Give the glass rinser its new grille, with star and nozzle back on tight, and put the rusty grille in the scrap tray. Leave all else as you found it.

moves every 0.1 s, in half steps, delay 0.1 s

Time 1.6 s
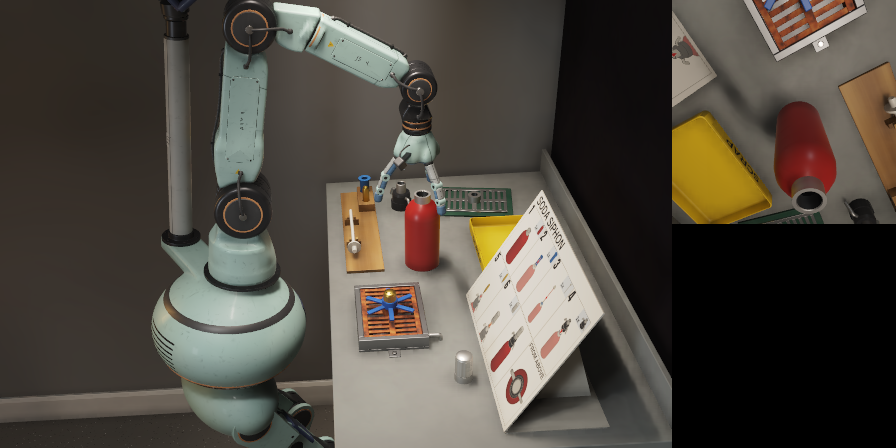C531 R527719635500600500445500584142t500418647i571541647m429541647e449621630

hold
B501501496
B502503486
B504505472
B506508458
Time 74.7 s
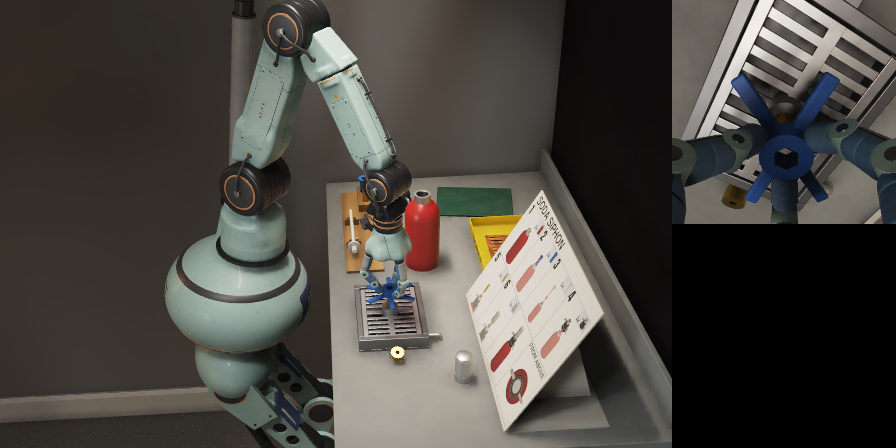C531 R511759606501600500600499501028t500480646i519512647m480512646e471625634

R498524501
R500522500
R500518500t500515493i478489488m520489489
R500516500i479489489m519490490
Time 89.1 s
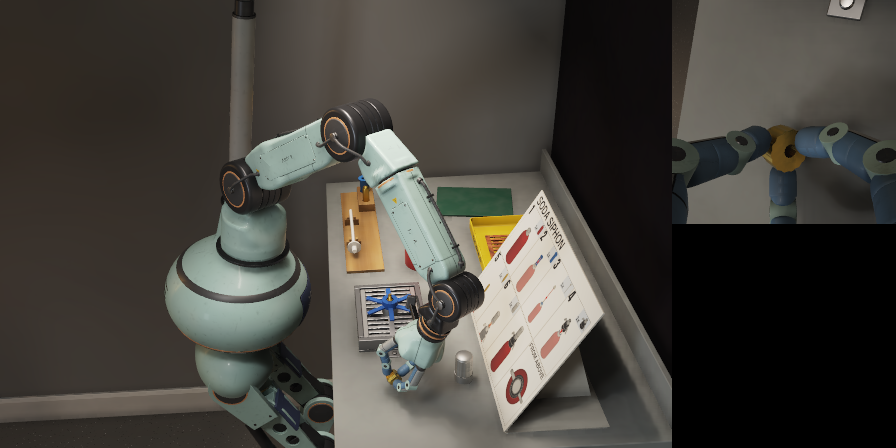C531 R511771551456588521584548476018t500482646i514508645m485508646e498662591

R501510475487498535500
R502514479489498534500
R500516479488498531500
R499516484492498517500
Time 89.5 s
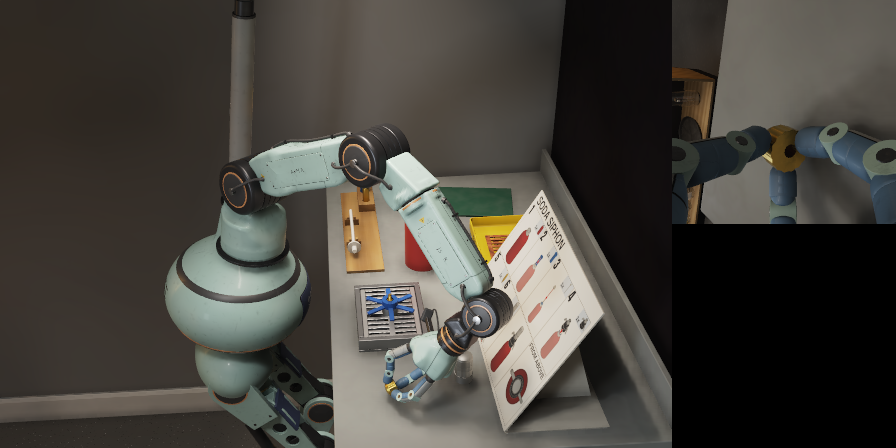C531 R511772545434574513569566472018t500482646i514508645m485508646e505674588

R499514490
R498508494501500502500
hold
hold
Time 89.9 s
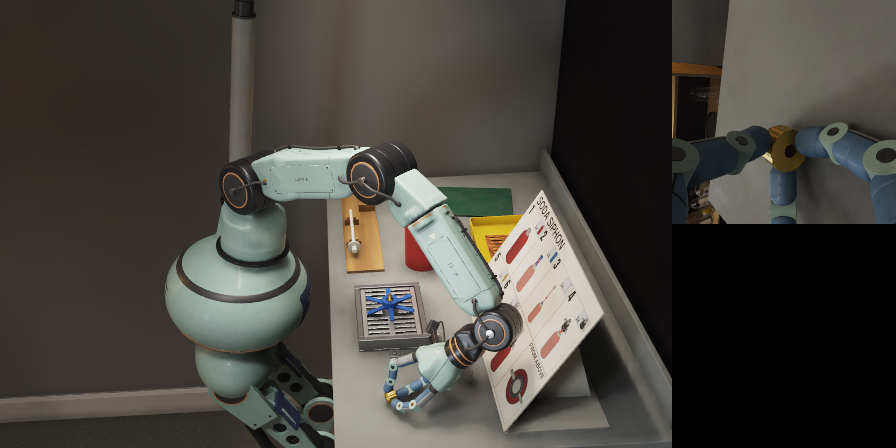C531 R511775543429569510564571470018t500482646i514508645m485508646e508681587

hold
Rt500506498i494496497m507494497
Rt500501500i499500500m501500500
Rt500498500i502501500m498501500
Rt500496500i504502500m497502500
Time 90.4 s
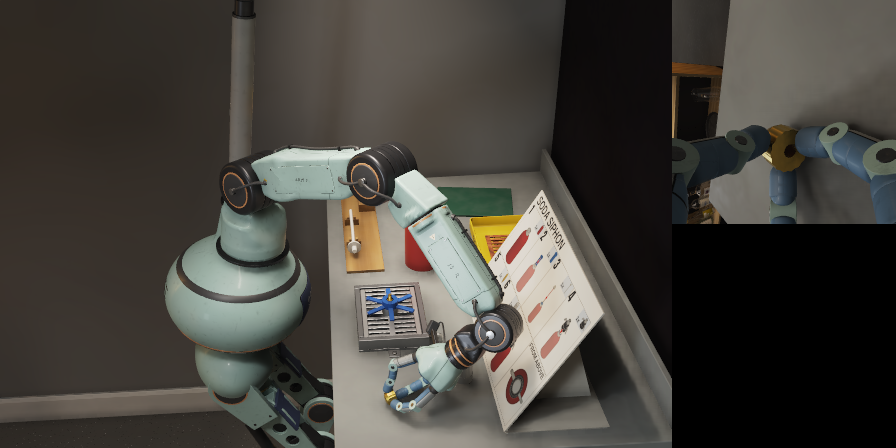C531 R511775543429569510564571470019t500482646i515508645m484508646e508681587

Rt500489500i510506500m490505500
Rm491505500
Ri507504501
Ri505503501m497502500
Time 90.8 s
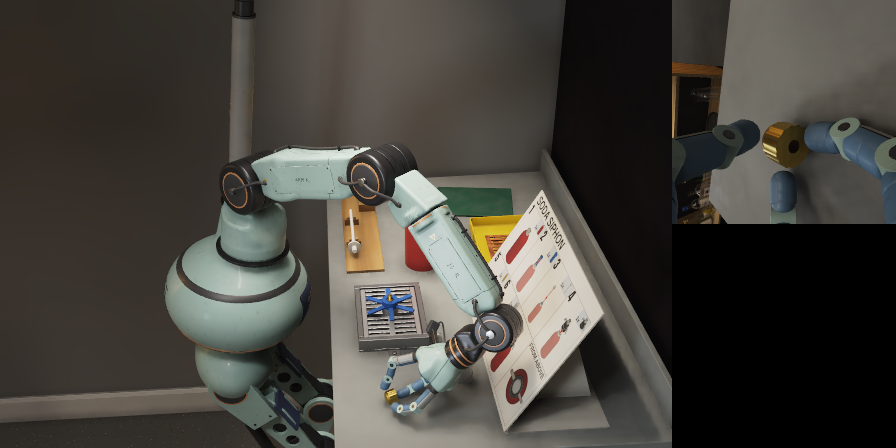C531 R511775543429569510564571470036t500472646i521512645m477513646e508681587

Ri505504502
Ri506504502
Ri506505502
R500500500i507505502
Ri507506502
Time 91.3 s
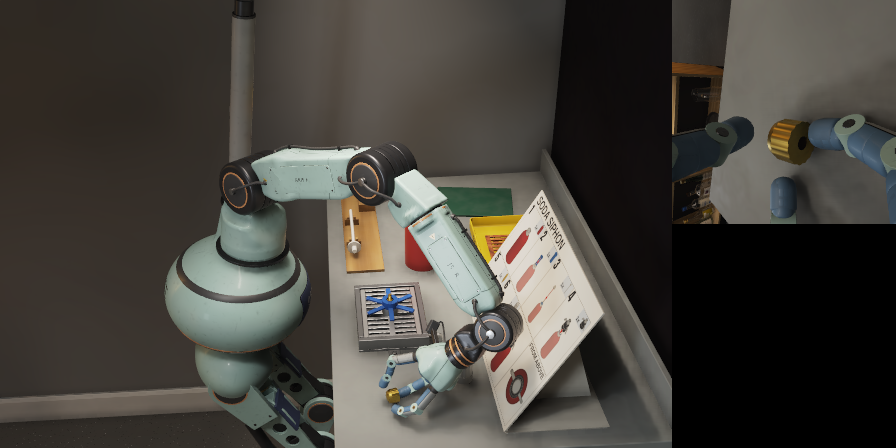C531 R511775542429569510564571470041t500470646i524513646m474514646e507681587

hold
Ri506506502
hold
Ri506507502
R504496501499500498500i503504501
R510482499498502494500i503504502
R512476499499504488500
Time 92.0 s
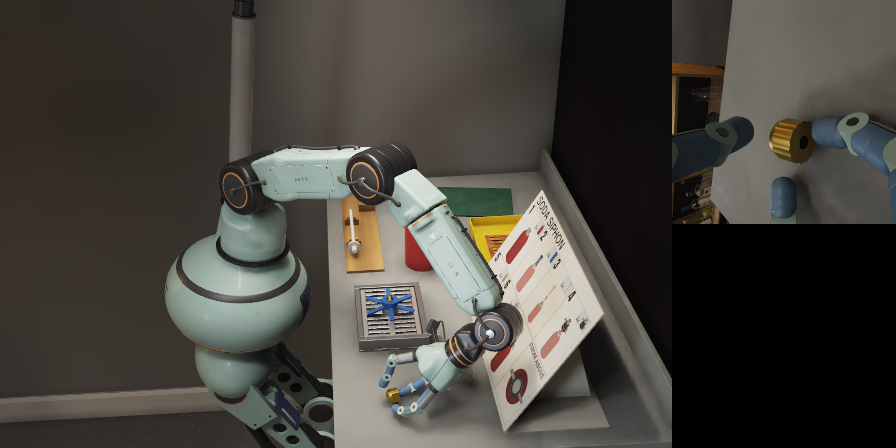C531 R511774542429569510564571470043t500470646i526514646m474514646e507680587

R508480498497508476500i499499500
R504484499495510468500i498498499
R499484498494510466500
R498484499496512466500i498499499
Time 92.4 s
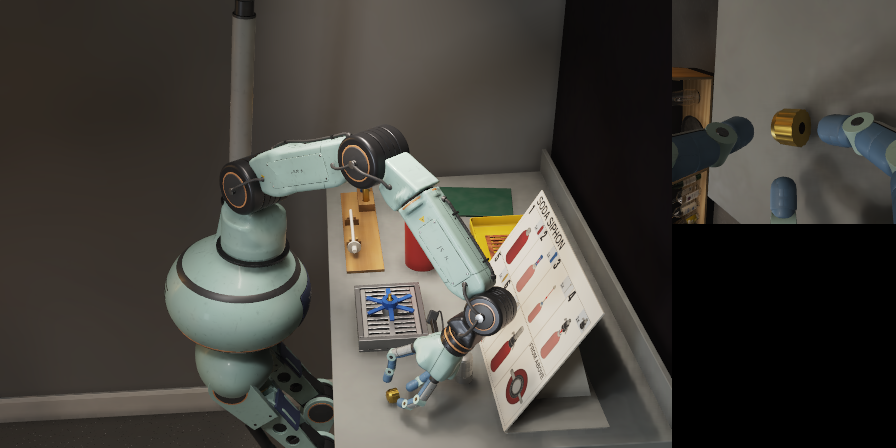C531 R513770542442580512573558465045t500470646i527516647m474515646e503671588

R493486498499512467500i499499500
R489488499499512467500
R487492500499512467500
R487492500501512466500
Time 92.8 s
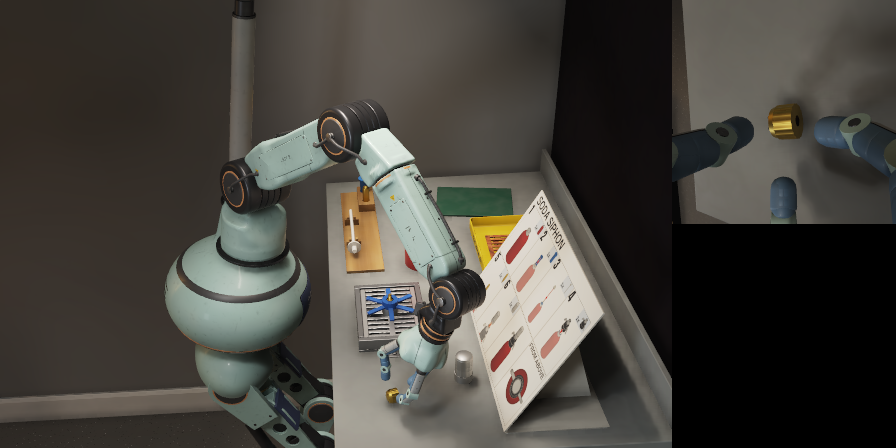C531 R512767542465593514582537457044t500470646i526515647m474515646e494659590

R485492498501512466500
R483494499501512466500
R484496501501512466500
R483498499503512466500
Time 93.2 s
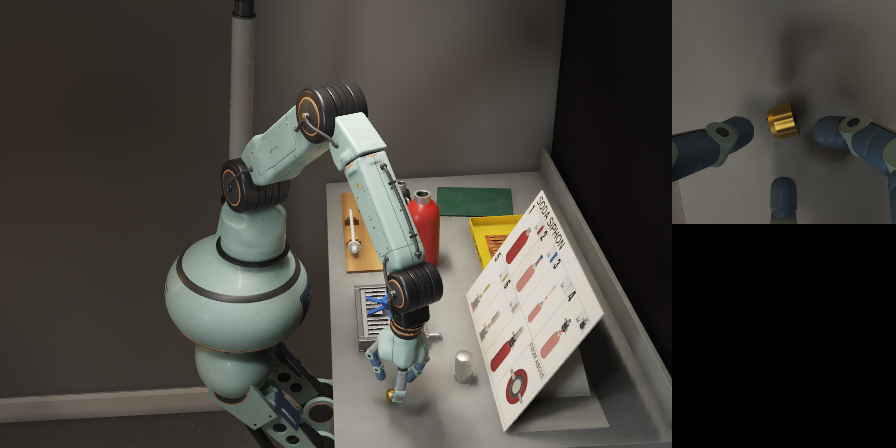C531 R510766542491598516585516449043t500470646i526515647m474515646e485650591

R483500499503512468500
R483502499503512468500
R484504501503512468500
R485504500505512467500
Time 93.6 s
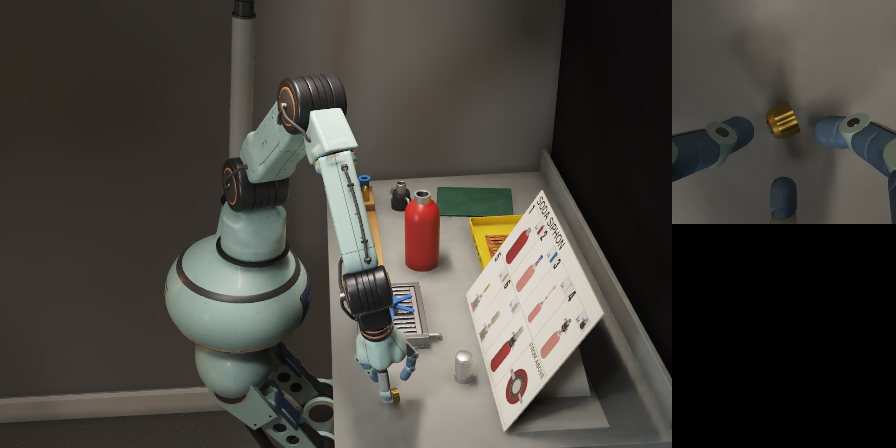C531 R507766542517597518581496442043t500470646i526515647m474515646e476646590

R485506498507512467500
R485508498507512467500
R485510500507512467500
R486510502507510467500
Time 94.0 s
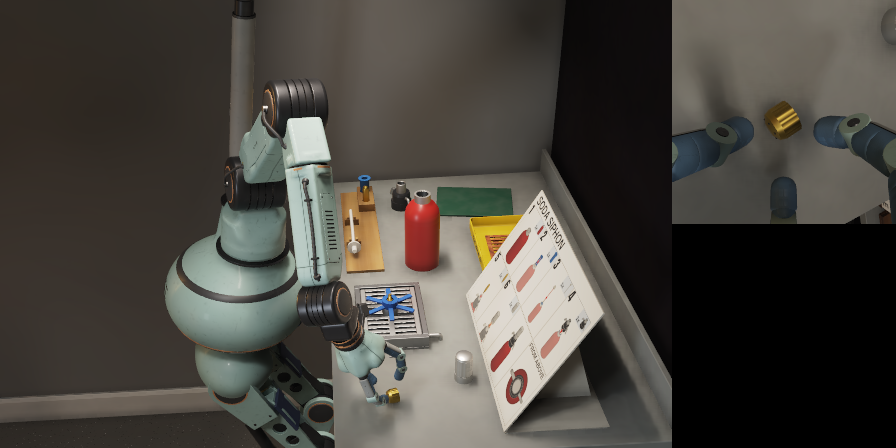C531 R505767542543589519572479434043t500470646i526515647m474515646e469647585

R487510500507510467500
R491508498507508473500
hold
hold
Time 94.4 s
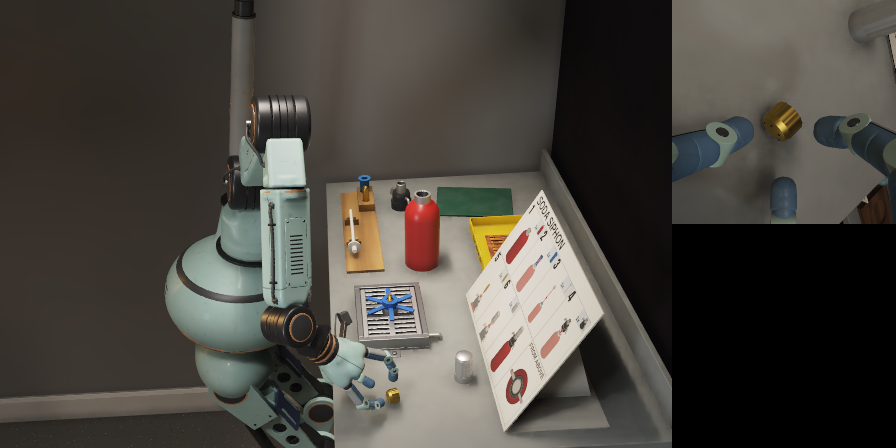C531 R503769542563575519561467428043t500470646i526515647m474515646e463651578

hold
hold
R510512505500498500500
R521524508500494500500
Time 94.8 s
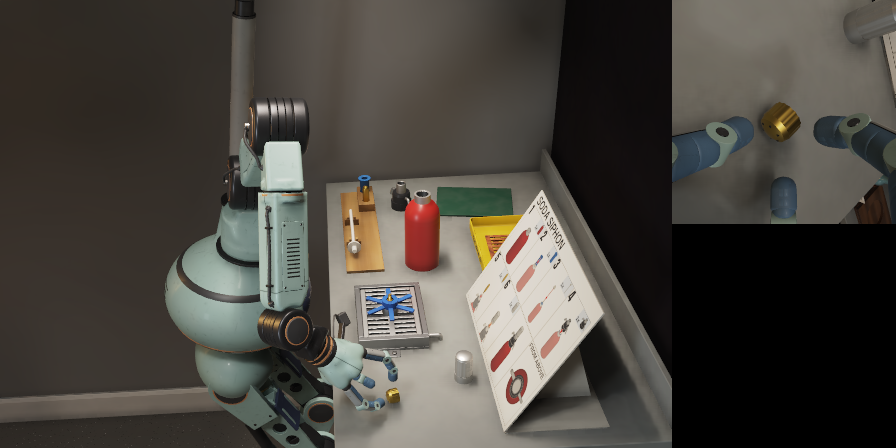C531 R503769542564574519561467428043t500470646i526515647m474515646e463651578

R521524508
R516516506500498500500t500504500i495497500m504498500
R512512505
R509510504t500504500i495497500m504498500
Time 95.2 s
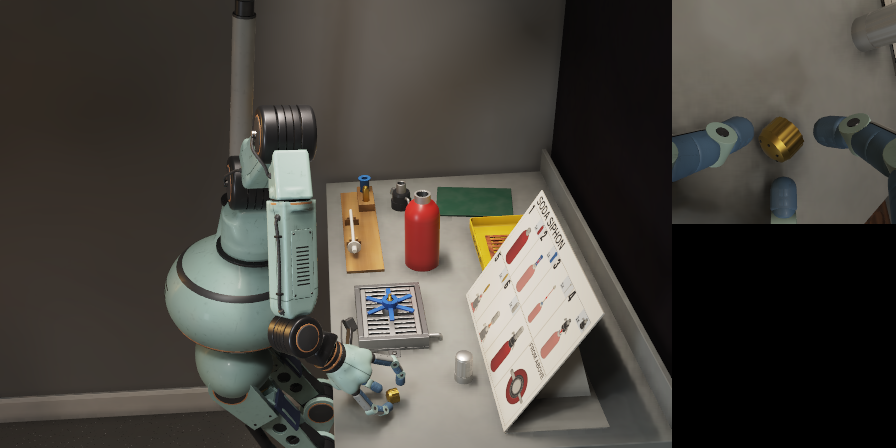C531 R507773543563574521563467430042t500471646i525514647m475514646e466654576

R505506503t500504500i495497500m504498500
Rt500504500i495497500m504498500
Rt500504500i495497499m504498500
Rt500504500i495497499m504498500
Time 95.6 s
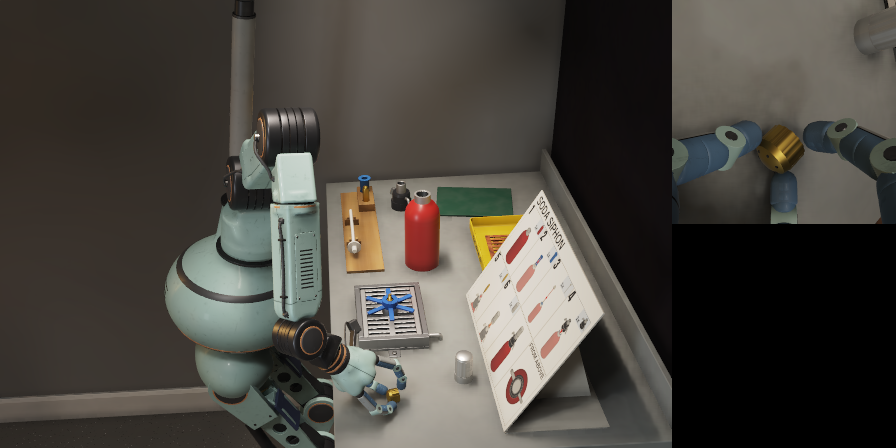C531 R508775544563574521563467430030t500476646i519511647m480512646e467655576

Rt500504500i495497500m504497500
Rt500502500i497498499m503498499
Rt500505498i492496496m508495496
Rt500509496i488493493m512493493
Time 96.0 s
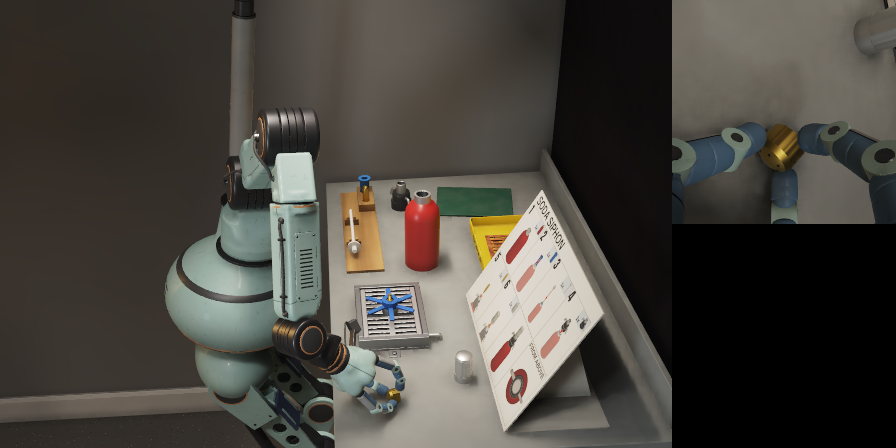C531 R508775544563574521563467430025t500479647i516509647m482511647e466655576

R500500500499500502500t500507496i491495495m509494495
R500494500496500509500i493496496
R502488499494500516500
R504488501493500525500i495497498m508493496
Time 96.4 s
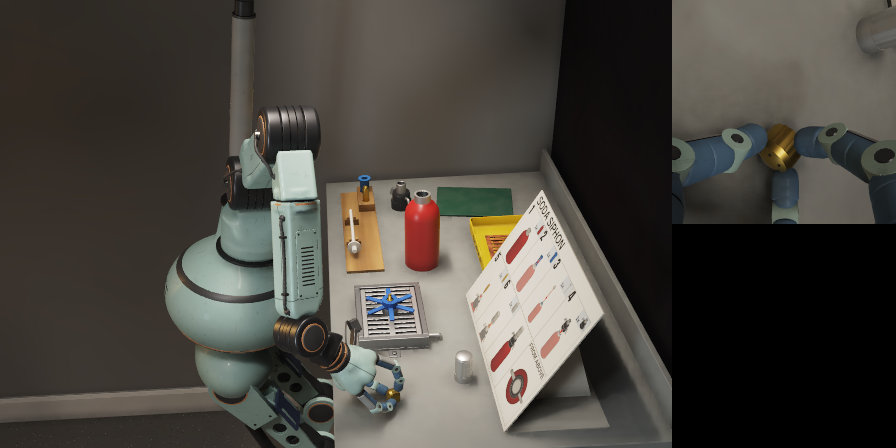C531 R508775544562575521563467430022t500479646i514508646m483511646e467654577

R505490503491500532500t500507497
R506490505489500534500t500508497i495497498m509492495
R506492505487498535500i494497497m510491494
R506494507487498535500t500509496i492496496m511490493
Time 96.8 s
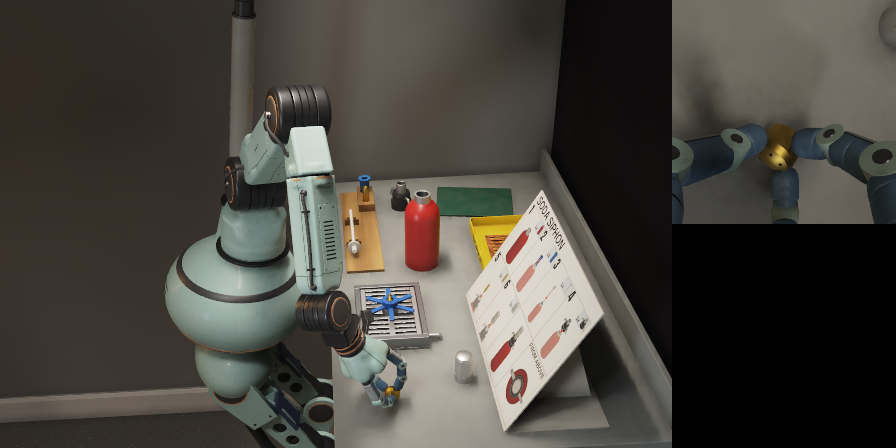C531 R508773544546587516569476431021t500479646i513507645m483511646e472648585

R509496508489500534500t500510496
R510496505489500532500
R510498505489500532500
R509498508489500534500
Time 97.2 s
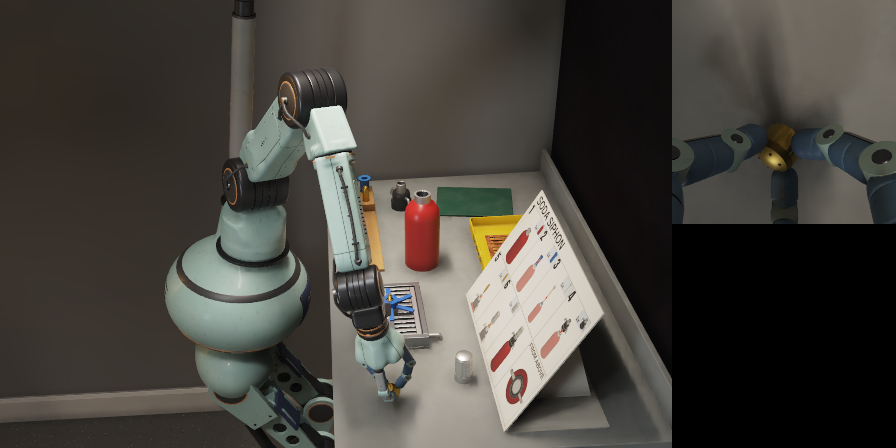C531 R509772545519598506574490434020t500479646i512507645m483510646e478644593

R509500508489500534500
R509502508489500534500
R506504507489500534500i493496496m511489493
R506506505489500534500
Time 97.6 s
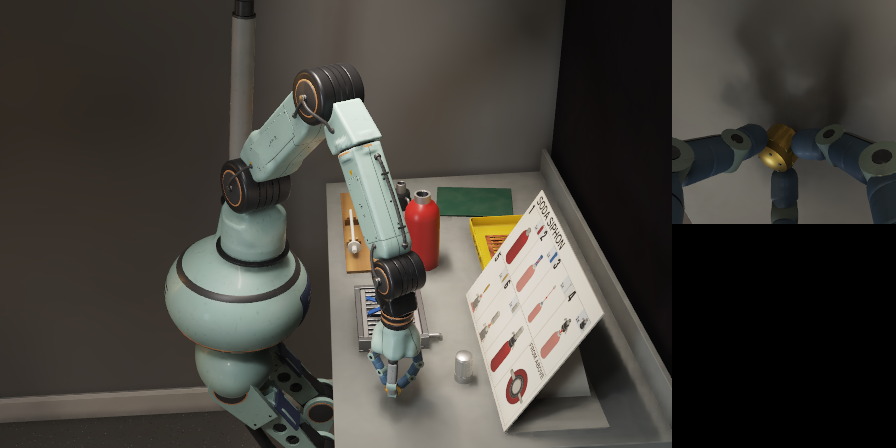C531 R510772547493600498575504434020t500480646i512507645m483510646e486646598

R506508505489500532500
R505510503489500528500
R502510501492500523500
R500506500495500512500
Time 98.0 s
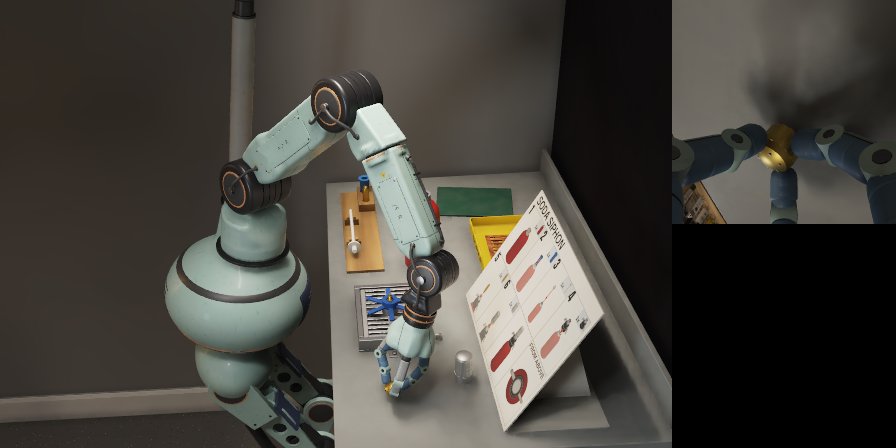C531 R511773547470595490573516433020t500479646i512507645m483510646e494650599

hold
Ri494496497m511489493
hold
hold
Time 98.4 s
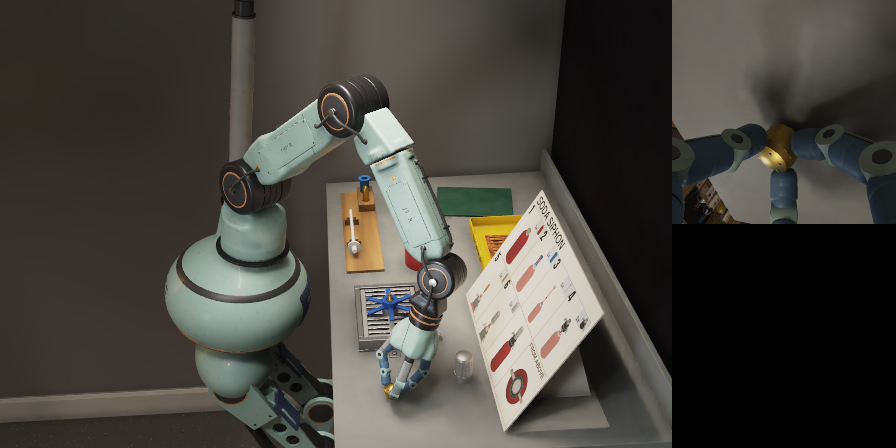C531 R510774547465593488572518433020t500479646i512507645m483510646e496652599

R500502500
R500506500t500508497i496497498m508492495
Rt500503499i499499499m503497498
Rt500499500i501501500m499500500
Rt500497500i503502500m497501500
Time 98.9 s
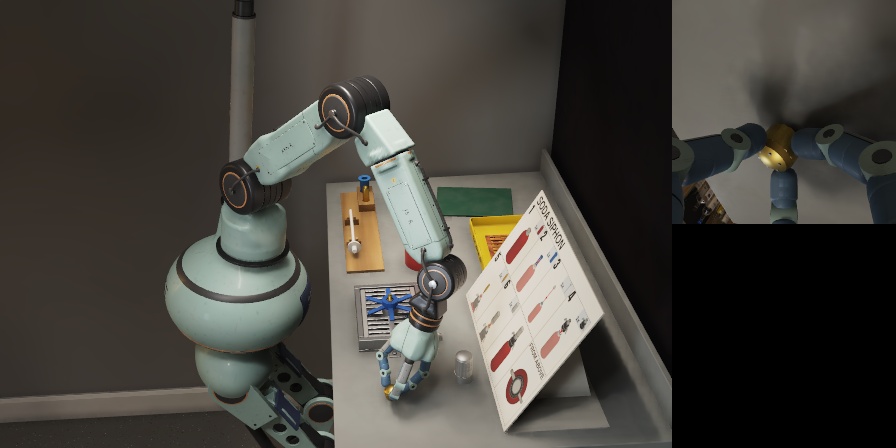C531 R511775547465593488572518433021t500479646i512507645m483510646e496653599

Rt500495500i505503500m496502500
Rt500491500i511506501m493504500
Rt500494500i510506501
Ri508505501
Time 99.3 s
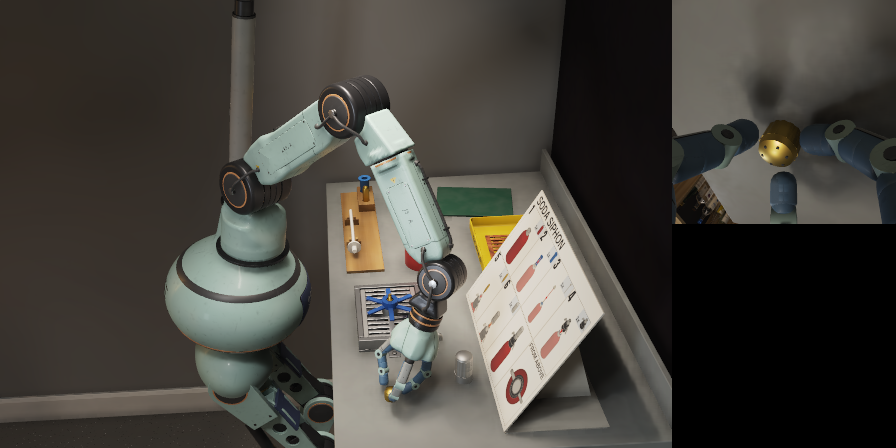C531 R511775547465593488572518433035t500472646i520511645m477513646e496653599

hold
R500498500
hold
R500498500
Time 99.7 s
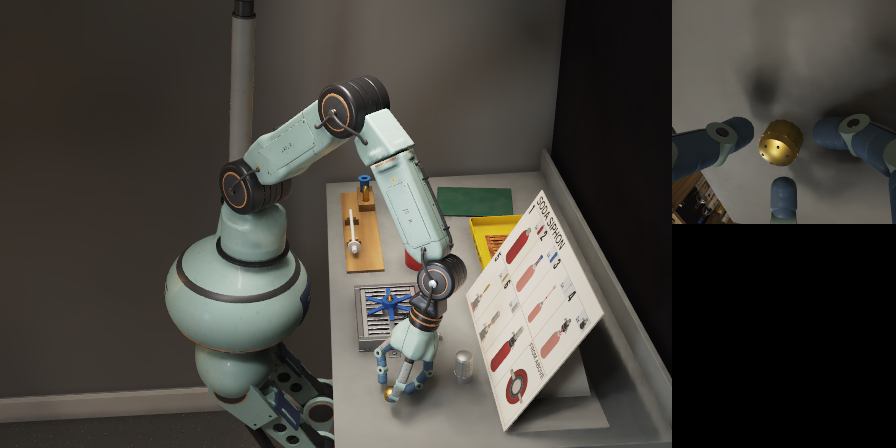C531 R511775547465593488572518433043t500470646i525515646m475514646e496652599

hold
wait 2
R496502499507496488500
R493504498512490476500
R489504497514488469500
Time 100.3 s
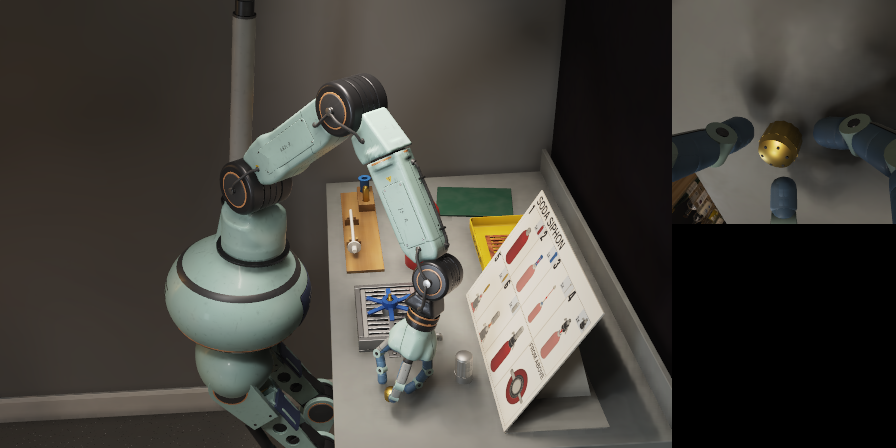C531 R510775547471595490574516435043t500470646i525515646m475515646e495651599

R489506497514488469500
R491506496512488469500
R493504496512480469500
R495502497507448481500
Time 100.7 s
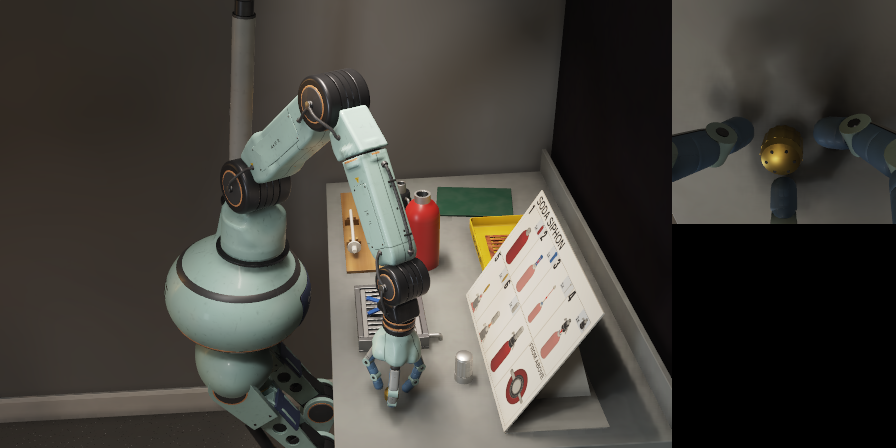C531 R509776547494600498583504444043t500470646i525515646m475515646e487648596

R498500499502414493500
R501500502502398499500
R500500500501394502500t500504500i497498500m504498500
R500500500500394500500
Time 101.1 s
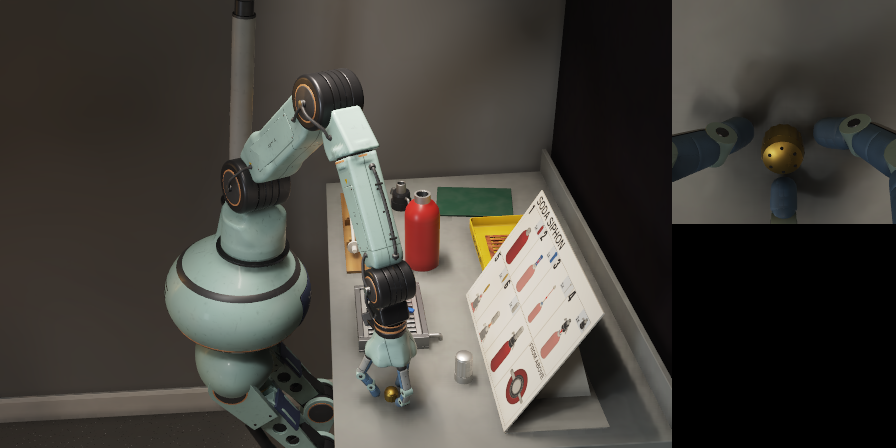C531 R509776547500600500600500505043t500470646i525515646m475515646e484647595

R500500500500402500500i497498500
R500500500500438500500t500504500i497498500m504498500
Ri497498500
Rt500504500i497498500m503498500
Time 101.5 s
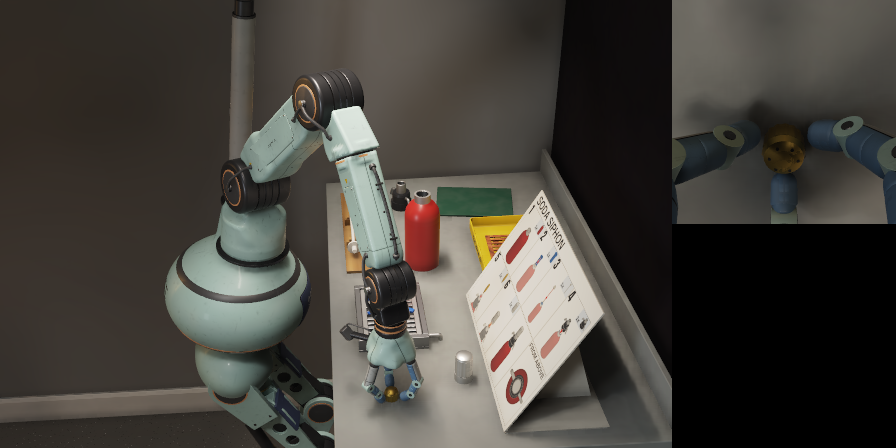C531 R509776547500600500581500558033t500476646i522513646m479512646e484647595

R500500500500500500500t500504500i497498500m504498500
Rt500504500i496498500
Rt500504500m504498500
Rt500499500i496498500m504498500
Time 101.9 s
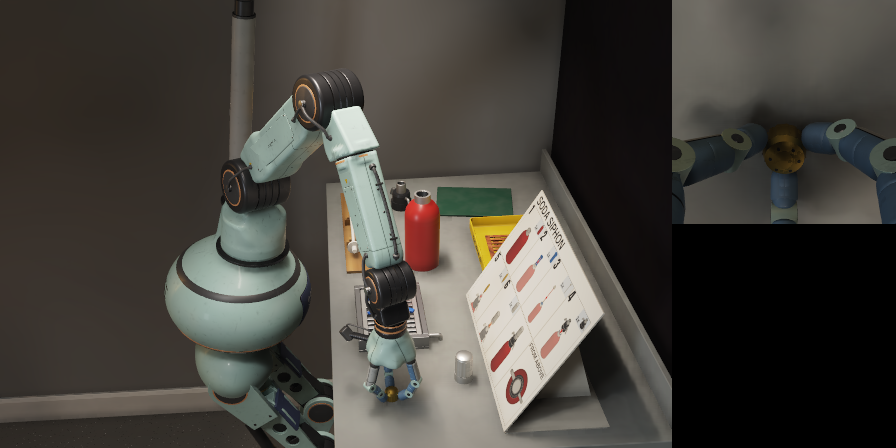C531 R509776547500600500581500559025t500480646i518511646m483510646e484647595

Rt500503499i495497498m505497498
R500498500t500512495i485491492m515491492
R500486500t500520490i477487485m523487485
R500468500t500521489i475486483m525486483
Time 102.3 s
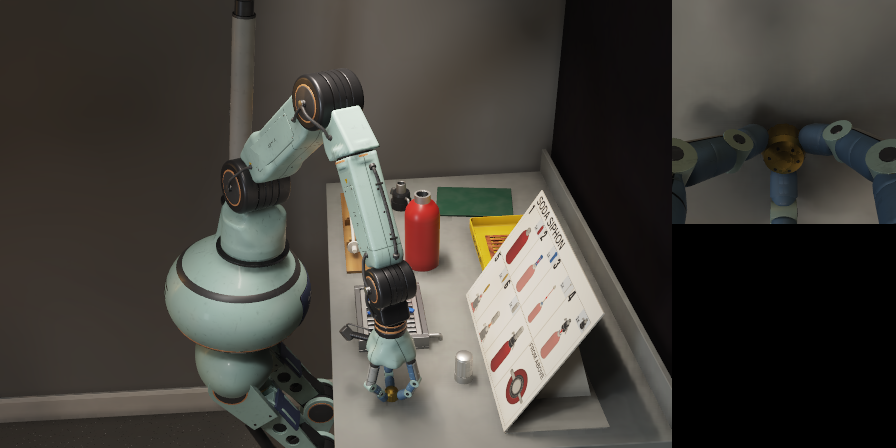C531 R509776547500600500581500559021t500481646i516509646m484509646e484647595

R500456500i476486484
R500452500t500519490i477486485
R500470500
hold
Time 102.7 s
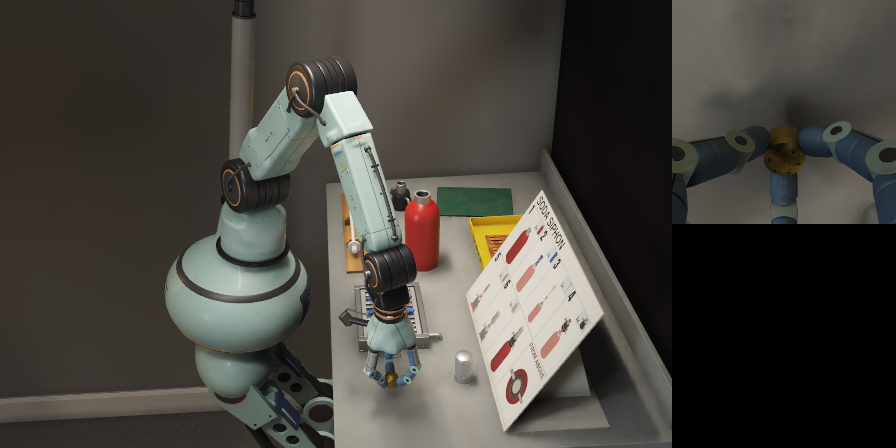C531 R509767547500600500581500559020t500482646i516510645m485509646e482642599

R500500500
hold
R501494502500498500500
R501466510500486500500
R500440523500472500500
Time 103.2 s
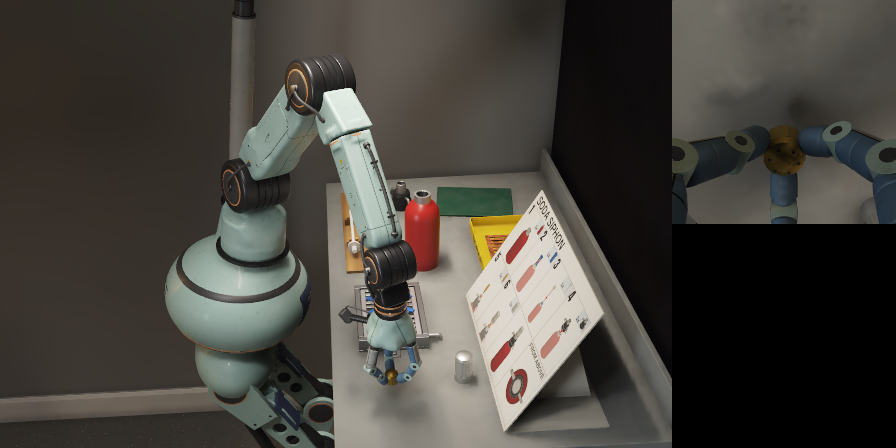C531 R509766547500600500581500559020t500482646i516509645m485509646e481641600

R502444549500466500500
R504464572500464500500
R506482584500462500500
R505494588500464500500
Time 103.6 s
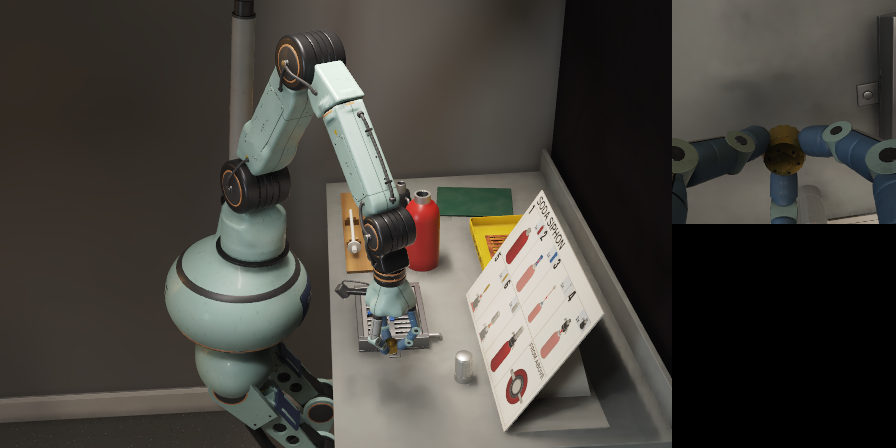C531 R509755559500600499562500579020t500482646i516509645m485509646e477634611

R504500593502464501500i478485485
R504500591502464501500
R503500589500464500500
R503498589500464500500
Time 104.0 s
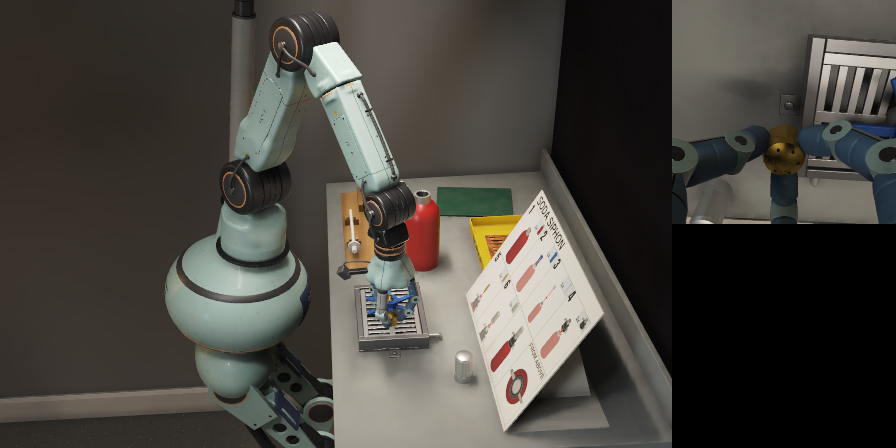C531 R510755579500600499537501593020t500482646i516509645m485509646e474629623

R505498588502464499500
R505500588502464499500
R505506580502472499500
R503510568502480499500
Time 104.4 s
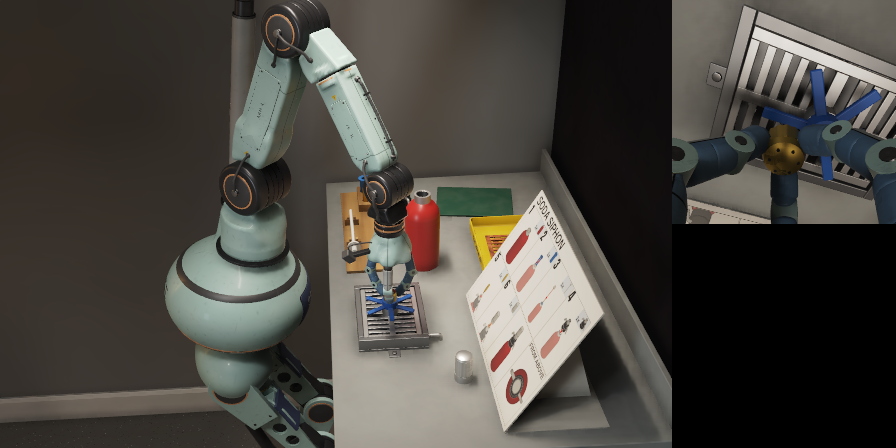C531 R511755599500600499511501599020t500482646i516509645m485509645e470625633

R501506539502488499500
hold
hold
hold
